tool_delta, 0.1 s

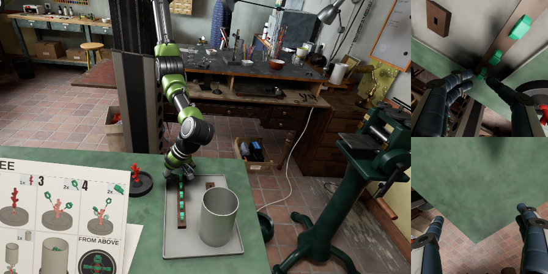R -743 428 561, 0 100 -1, -53 -1 -85, 126, tips 0 -75 146, 12 74 147, -12 74 147. L -43 576 608, 5 92 40, -85 25 -47, 22, tips 0 20 145, 12 -19 146, -12 -19 147. Base. Camera 631, 5 56 83, 100 -9 0

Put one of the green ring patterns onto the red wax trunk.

R500500500 L500500500500500500492t500496500i500504500m500505500 B500500500
